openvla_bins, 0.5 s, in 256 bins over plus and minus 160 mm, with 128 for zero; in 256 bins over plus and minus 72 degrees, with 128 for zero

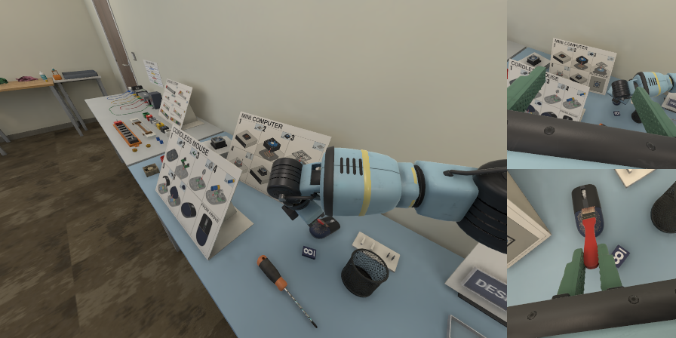R 161 137 522, 45 55 70, 46 53 -71, 17. L -198 -118 105, 49 -23 84, 84 37 -40, 110. Base. Camera 551, 0 -80 -60

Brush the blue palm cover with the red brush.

125 132 131 128 128 128 1 128 128 128 128 128 128 255 128 128 128
